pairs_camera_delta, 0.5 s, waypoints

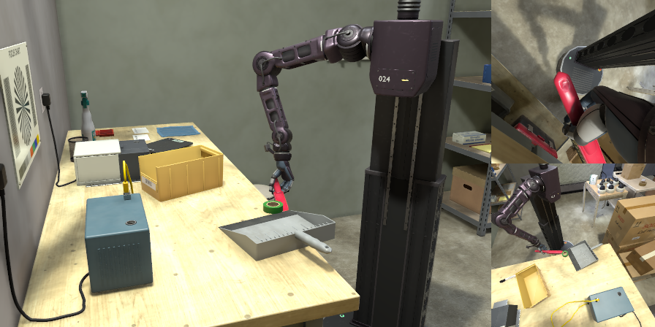R 103 102 1603, -54 82 -21, 74 57 35, 0, tips 13 26 103, 18 40 104, 4 38 103, -10 45 101, -23 48 91. Camera 556, 0 -95 -30

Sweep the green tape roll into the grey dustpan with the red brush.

position x=+1 y=-8 z=+17 rotation rx=-0.4 ry=+0.0 rz=+0.0 grip=-1 thumb thumb_x=+4 thumb_y=+27 thumb_z=-10 index index_x=-2 index_y=-14 index_z=-7 middle middle_x=+1 middle_y=-10 middle_z=-7 ring ring_x=+1 ring_y=-5 ring_z=-2 little little_x=+1 little_y=-3 little_z=-1
